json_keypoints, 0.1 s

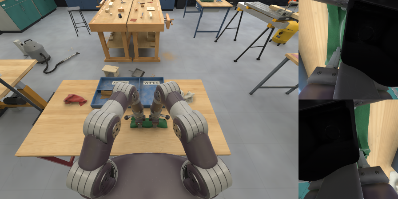R 439 -43 820, 1 0 -100, 100 1 1, 44. L 438 73 819, 0 -1 -100, -100 -1 0, 46. Base. Head 0 52. Camera 19 0 1675, 61 0 -79, 0 -100 0
{"right": {"points": [438.0, -43.3, 939.9, 406.8, -43.3, 819.7, 470.8, -42.5, 820.1]}, "left": {"points": [437.6, 73.5, 939.2, 404.7, 72.6, 819.1, 470.9, 73.2, 819.3]}, "base": [0.0, 0.0, 0.000], "head": [0.000, 0.909]}

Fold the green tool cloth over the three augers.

{"right": {"points": [438.0, -43.2, 942.1, 408.6, -43.1, 822.0, 468.7, -42.4, 822.3]}, "left": {"points": [438.0, 73.4, 942.4, 406.8, 72.6, 822.5, 468.5, 73.3, 822.3]}, "base": [0.0, 0.2, 0.000]}
